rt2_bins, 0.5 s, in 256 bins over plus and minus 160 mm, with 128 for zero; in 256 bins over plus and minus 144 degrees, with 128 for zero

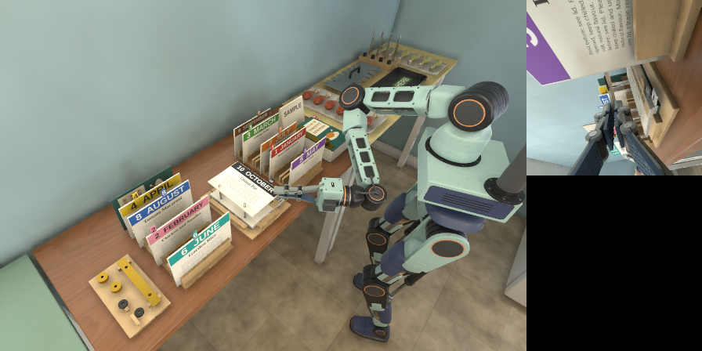R 477 231 65, 96 28 -1, 0 -5 -100, 3. Base. Camera 317 851 744, 24 -68 -69, -94 -35 2

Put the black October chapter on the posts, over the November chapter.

0 128 129 114 124 129 128 222 128 128 128
